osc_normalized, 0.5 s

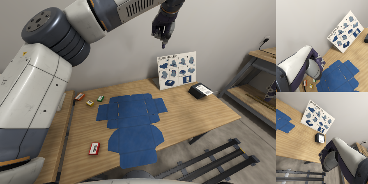R 363 -509 344, 1 0 -100, 100 3 1, 0, tips 22 44 81, 17 48 125, 6 44 74, -10 40 66, -22 39 60. L 573 -114 469, 0 0 -100, -100 0 0, 0, tips 21 -44 81, 18 -48 125, 6 -43 75, -10 -40 66, -22 -39 59. Base. Head 0 45. Camera 131 0 616, 71 0 -71, 0 -100 0

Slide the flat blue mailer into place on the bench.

[0.204, 0.152, -0.057, 0.029, -0.175, 0.273, 1.00, -0.008, -0.002, -0.001, 0.000, 0.000, 0.000, 0.000, 0.000, 0.000, 0.000, 0.000, 0.000, 0.000, 0.000, 0.000, 0.000, 0.000, 0.000, 0.000, 0.000, 0.000, 1.00, 0.000, 0.000, 0.000, 0.000, 0.000, 0.000, 0.000, 0.000, 0.000, 0.000, 0.000, 0.000, 0.000, 0.000, 0.000, 0.000, 0.000, 0.000, 0.000, 0.000]
